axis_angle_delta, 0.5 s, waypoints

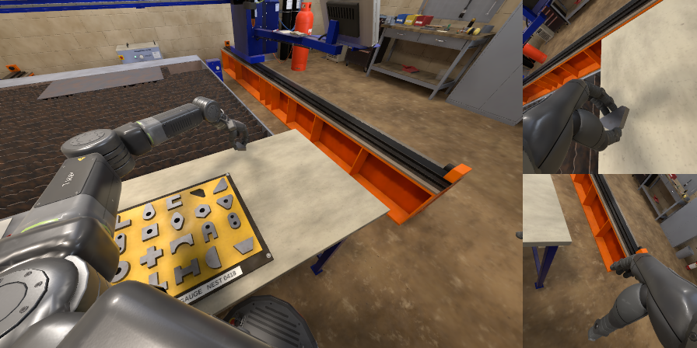R 333 -400 1062, 0 0 -100, 100 0 0, 96, tips 15 -12 123, 21 106 124, 4 106 125, -13 107 122, -28 104 102. L 620 330 929, 0 0 -100, -92 40 0, 26, tips 15 -26 124, 24 -67 125, 6 -68 125, -10 -42 56, -22 -42 51. Base. Head 20 45. Camera 85 28 1391, 64 24 -73, 34 -94 -1

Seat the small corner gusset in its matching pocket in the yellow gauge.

right position: 0.0 0.0 0.0; rotation: -0.98 0.19 -0.06 0.1; thumb: 0.0 0.0 0.0
left position: -3.8 0.8 0.0; rotation: -0.02 -0.01 -1.00 21.9; gripper: 1.1; thumb: 0.2 -1.5 -0.4; index: -0.1 0.9 -0.2; middle: -0.1 0.7 -0.3; ring: 0.0 -0.2 -0.1; little: 0.0 0.0 0.0
base: 0.0 0.0 0.0
